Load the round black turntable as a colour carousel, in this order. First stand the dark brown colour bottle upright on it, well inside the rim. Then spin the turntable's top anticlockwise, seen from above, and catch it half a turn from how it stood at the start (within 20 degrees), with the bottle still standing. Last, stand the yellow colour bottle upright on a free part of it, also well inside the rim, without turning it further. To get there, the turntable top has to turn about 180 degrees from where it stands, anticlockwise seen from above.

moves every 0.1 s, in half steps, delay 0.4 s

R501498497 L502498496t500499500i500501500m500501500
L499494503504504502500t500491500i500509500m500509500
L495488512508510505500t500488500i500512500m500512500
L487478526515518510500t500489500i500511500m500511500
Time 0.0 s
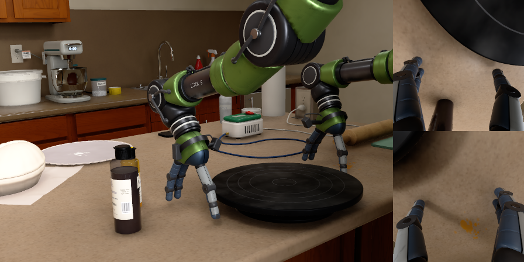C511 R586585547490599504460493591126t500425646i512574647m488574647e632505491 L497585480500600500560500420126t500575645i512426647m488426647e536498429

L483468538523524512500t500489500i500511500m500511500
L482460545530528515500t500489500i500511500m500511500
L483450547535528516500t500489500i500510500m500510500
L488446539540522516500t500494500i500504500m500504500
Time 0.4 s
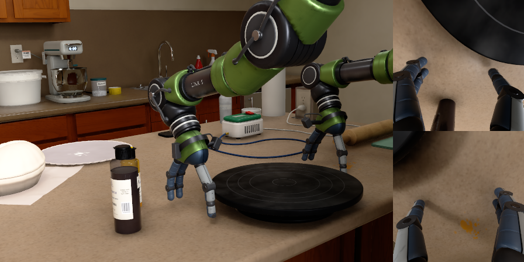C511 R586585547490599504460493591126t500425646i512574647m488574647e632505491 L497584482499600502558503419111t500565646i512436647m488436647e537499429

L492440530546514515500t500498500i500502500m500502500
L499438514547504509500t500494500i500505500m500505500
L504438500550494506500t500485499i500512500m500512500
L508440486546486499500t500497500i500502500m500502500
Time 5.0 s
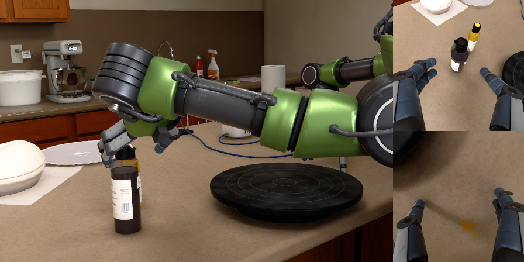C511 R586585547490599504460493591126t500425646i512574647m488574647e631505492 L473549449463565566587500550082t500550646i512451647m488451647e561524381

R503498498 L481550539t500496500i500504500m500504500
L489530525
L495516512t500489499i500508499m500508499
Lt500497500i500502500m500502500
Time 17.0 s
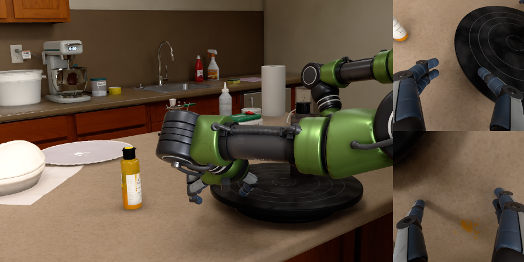C511 R586585547490599504460493591126t500425646i512574647m488574647e631505492 L511574467497567574600500504074t500546645i512455646m488455646e569525381

L383444534505460501500
L388444534504462502500
L394446532504464502500
L411454527504470502500
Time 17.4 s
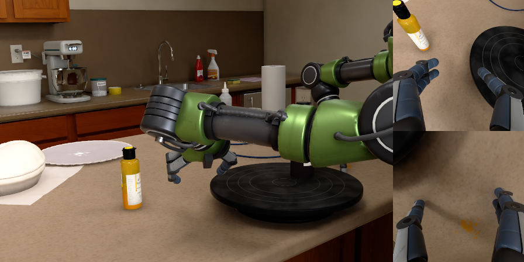C511 R586585547490599504460493591126t500425646i512574647m488574647e631505492 L499564471486566574598500518073t500546645i512455646m488455646e564524383

L432464522504476502500
L460478512503484501500
hold
L496494500
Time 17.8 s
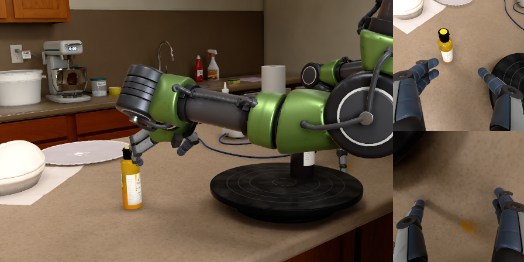C511 R586585547490599504460493591126t500425646i512574647m488574647e631505492 L480555477470564571592500538073t500546645i512455646m488455646e556522388

hold
hold
hold
L497518511
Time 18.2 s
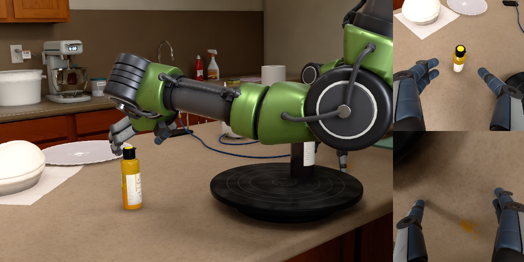C511 R586585547490599504460493591126t500425646i512574647m488574647e632505492 L470551480463563568588500548073t500546645i512455646m488455646e551521390

L494538525
L487560540
L481574551t500495500i500505500m500505500
L475578556
L473574557t500495500i500505500m500505500
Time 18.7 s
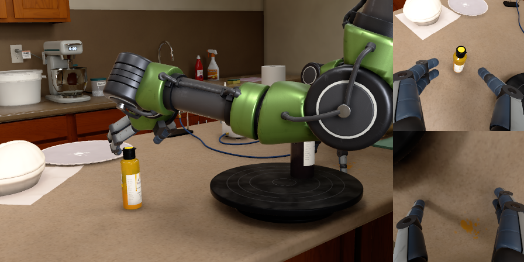C511 R586585547490599504460493591126t500425646i512574647m488574647e631505492 L470551480462563568587500549073t500546645i512455646m488455646e551521391

L476564549t500495500i500505500m500505500
L481550539t500499500i500501500m500501500
L489532525t500493499i500505500m500505500
Lt500497500i500503500m500503500
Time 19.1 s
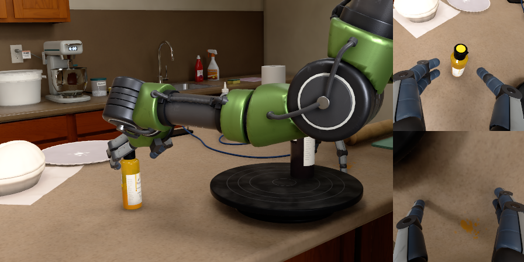C511 R586585547490599504460493591126t500425646i512574647m488574647e631505492 L467562488462563568587500548067t500543645i512459646m488458646e546519395

Lt500494500i500505500m500505500
Lt500498500i500503500m500503500
Lt500490500i500510500m500510500
Lt500489500i500512500m500512500
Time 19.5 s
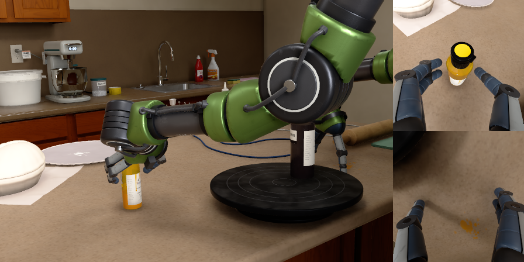C511 R586585547490599504460493591126t500425646i512574647m488574647e632505491 L463571495462563568587500549059t500538645i512462646m488462646e539514401

Lt500490500i500511500m500511500
Lt500495498i500503499m500504499
Lt500486495i500509497m500510497
Lt500477490i500515494m500517494
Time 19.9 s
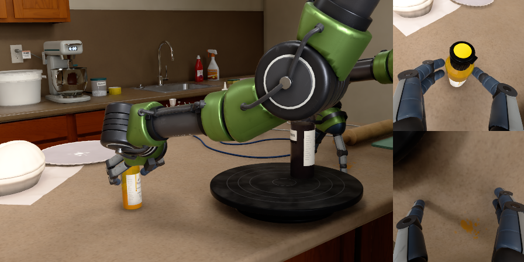C511 R586585547490599504460493591126t500425646i512574647m488574647e632505491 L463572495462563568587500549050t500534645i512466646m488466646e538514402

Lt500479492i500516495
L502494499t500477492i500518495m500520494
L502478499t500478493
L502456499
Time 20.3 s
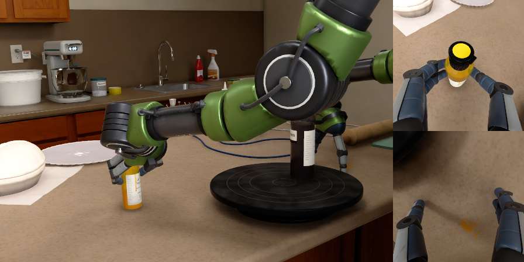C511 R586585547490599504460493591126t500425646i512574647m488574647e632505492 L463572495462563568587500549036t500526645i512474646m488473647e538514402

L502430499
L502414499
L502416499
L503430498
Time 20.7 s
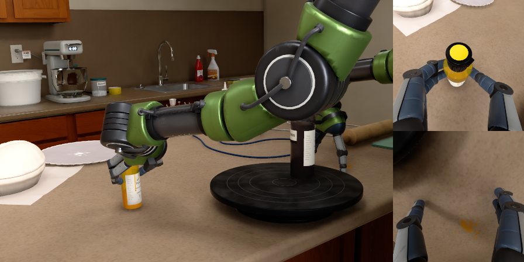C511 R586585547490599504460493591126t500425646i512574647m488574647e632505491 L463572495462563568587500549034t500525644i512474646m488473646e538514402

L503456498
L502476499
hold
hold
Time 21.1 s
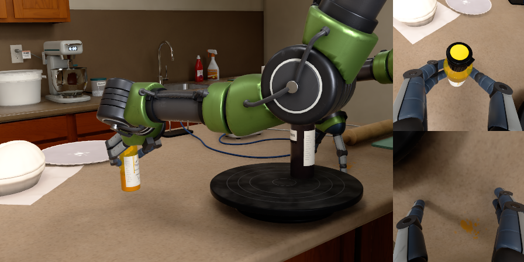C511 R586585547490599504460493591126t500425646i512574647m488574647e632505491 L463560495462563568587500549034t500525644i512474646m488473646e540515401

hold
hold
L525496495500502500500
L551496491
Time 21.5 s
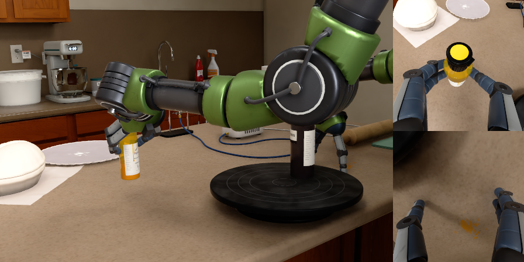C511 R586585547490599504460493591126t500425646i512574647m488574647e632505492 L463555495462563568587500549034t500525644i512474646m488473646e541515400

L585494487498506501500
L611494484
L629492482499508503500
L637492480499508503500
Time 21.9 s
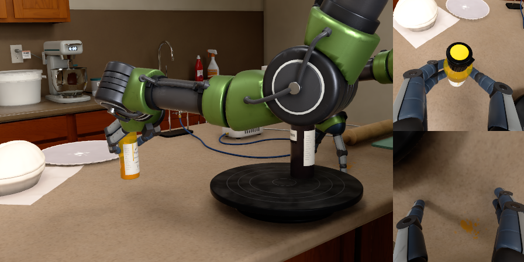C511 R586585547490599504460493591126t500425646i512574647m488574647e632505491 L463554495462563568587500549034t500525644i512474646m488473646e541515400

L638490482500508500500
L638492482500508500500
L638492482500508500500
L638492479498508501500
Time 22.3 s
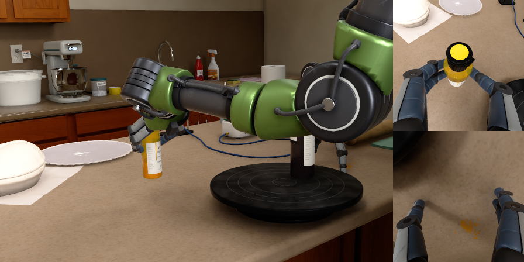C511 R586585547490599504460493591126t500425646i512574647m488574647e632505491 L478554493464563569589501546034t500525644i512474646m488473646e552521395

L638492479498508501500
L637492480500508500500
L626494482500508500500
L611500484500508500500
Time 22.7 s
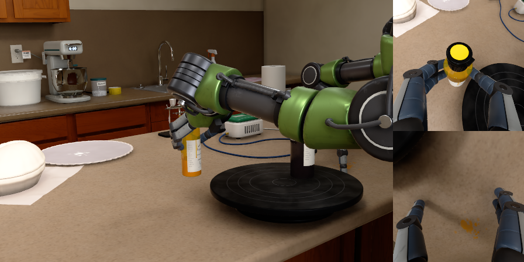C511 R586585547490599504460493591126t500425646i512574647m488574647e631505492 L501553491466563570591502542034t500525644i512474646m488473646e567525385

L583516488
L558532492500504500500
L532544495
L516548495
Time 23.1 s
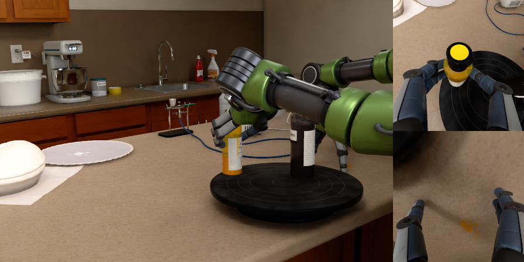C511 R586585547490599504460493591126t500425646i512574647m488574647e631505492 L522552488469564570592502539034t500525644i512474646m488473646e578525375

L505534497
hold
hold
hold
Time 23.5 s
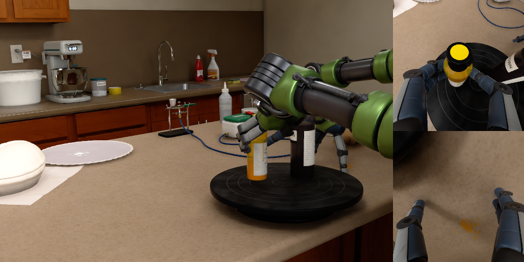C511 R586585547490599504460493591126t500425646i512574647m488574647e631505492 L534556487470564571593503536034t500525644i512474646m488473646e581525368

Lt500484495i500515496m500516496
Lt500494499i500505499m500506499
Lt500501500i500499500m500499500
Lt500502500i500498500m500498500
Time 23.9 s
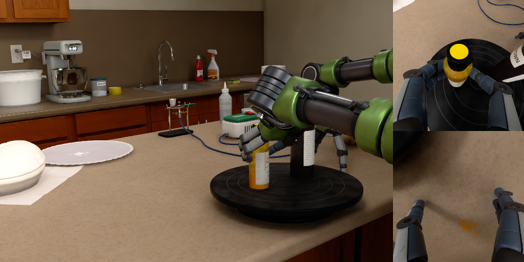C511 R586585547490599504460493591126t500425646i512574647m488574647e631505492 L534560487470564571593503536034t500525644i512474646m488473646e582525368

Lt500503500i500497500m500497500
Lt500504500i500496500m500496500
Lt500506500i500495500m500495500
Lm500498500
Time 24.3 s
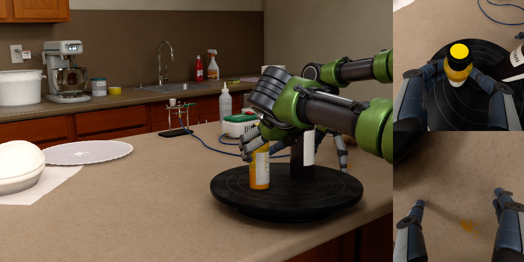C511 R586585547490599504460493591126t500425646i512574647m488574647e631505492 L534560487470564571593503536036t500526645i512473646m488472647e582525368

Lt500504501m500499500
hold
L501496495t500505500i500496500m500496500
L508486482t500512500i500488500m500488500
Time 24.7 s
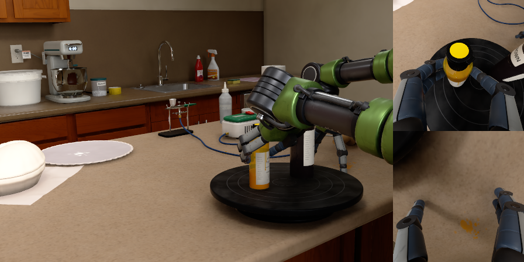C511 R586585547490599504460493591126t500425646i512574647m488574647e631505492 L534560487471564571593503536043t500530645i512469647m488468647e582525368

L515470463m500489500
L522444443
L527420431
L528402430
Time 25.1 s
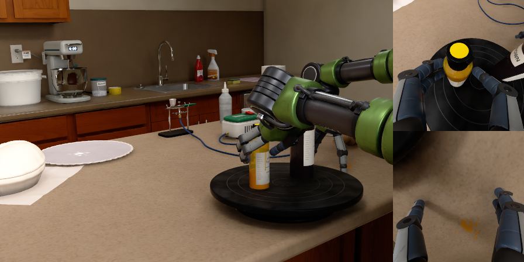C511 R586585547490599504460493591126t500425646i512574647m488574647e631505492 L534560486471564571593503536055t500537645i512465646m488465647e582525368

L528396437
L522408450
L517426462
L510454478
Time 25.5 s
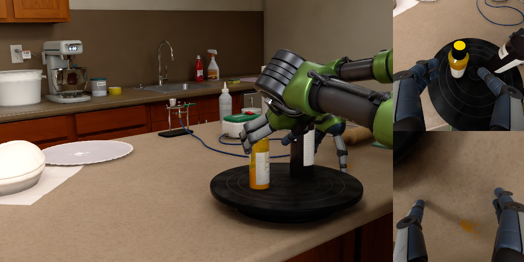C511 R586585547490599504460493591126t500425646i512574647m488574647e631505492 L538551478471564571593503536073t500546645i512455646m488456647e586524362

L505476488
hold
hold
hold
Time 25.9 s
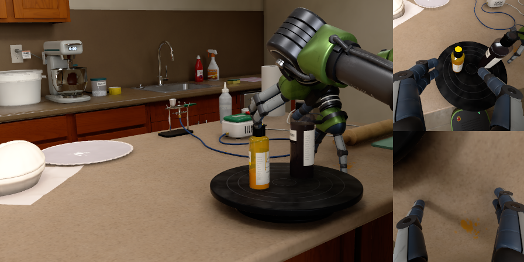C511 R586585547490599504460493591126t500425646i512574647m488574647e631505492 L541538471471564571593503536073t500546645i512455646m488455647e591522357

hold
hold
hold
hold
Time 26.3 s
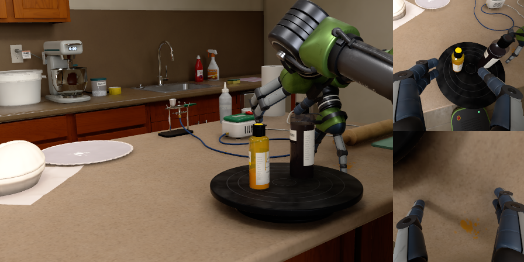C511 R586585547490599504460493591126t500425646i512574647m488574647e631505492 L541535469471564571593503536073t500546645i512455646m488455647e591522356

hold
hold
hold
hold
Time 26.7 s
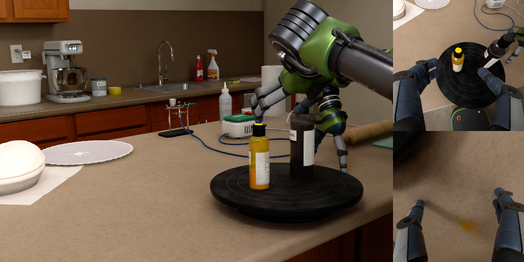C511 R586585547490599504460493591126t500425646i512574647m488574647e631505492 L541535469471564571593503536073t500546645i512455646m488455647e591522356

hold
hold
hold
hold
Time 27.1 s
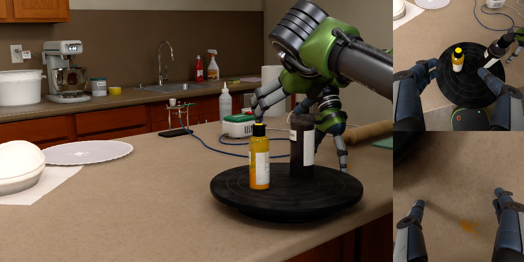C511 R586585547490599504460493591126t500425646i512574647m488574647e631505492 L541535469471564571593503536073t500546645i512455646m488455647e591522356

done
